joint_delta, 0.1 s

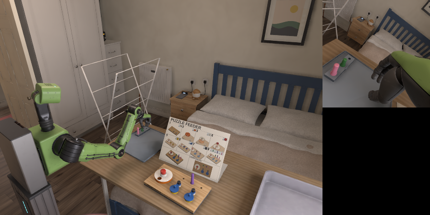R joints 53 -3 92 -103 0, 665 -129 153, 8 3 -100, 100 4 8, 26, tips 14 26 124, 24 68 126, 7 67 125, -10 40 66. Torso joints 576. Base. Camera -373 -1116 995, 70 56 -44, 62 -79 -2

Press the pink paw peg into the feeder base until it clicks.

R537454413527451499t500500500i499501500r500500500 B500500500
